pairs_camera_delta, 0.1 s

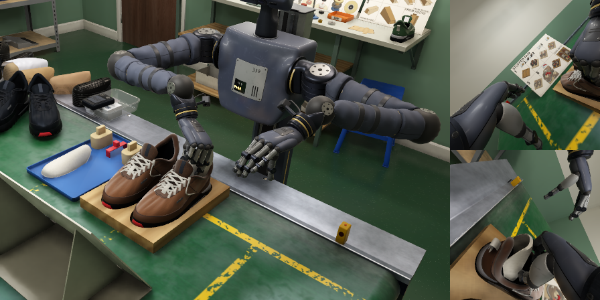R -88 52 1255, -29 92 26, 75 39 -53, 16, tips 9 23 124, 15 64 125, 6 44 68, -10 42 60, -21 41 54. L 73 54 1102, -40 90 18, 72 18 67, 96, tips 15 12 123, 21 -106 124, 4 -106 125, -13 -107 122, -28 -104 102. Base. Camera 1608, 9 -85 -51

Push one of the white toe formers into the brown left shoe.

R: position x=+0 y=+8 z=+6 rotation rx=+0.8 ry=+0.2 rz=-0.2 grip=-15 thumb thumb_x=+5 thumb_y=+11 thumb_z=-1 index index_x=+1 index_y=-9 index_z=-2 middle middle_x=+0 middle_y=+0 middle_z=-2 ring ring_x=+0 ring_y=+0 ring_z=-1 little little_x=+0 little_y=+0 little_z=-2 | L: position x=+0 y=+1 z=-1 rotation rx=+0.1 ry=+0.0 rz=+0.0 thumb thumb_x=+0 thumb_y=-1 thumb_z=+0 index index_x=+0 index_y=+0 index_z=+0 middle middle_x=+0 middle_y=+0 middle_z=+0 ring ring_x=+0 ring_y=+0 ring_z=+0 little little_x=+0 little_y=+0 little_z=+0 | base forward=+0 left=+0 turn_left=+0.0
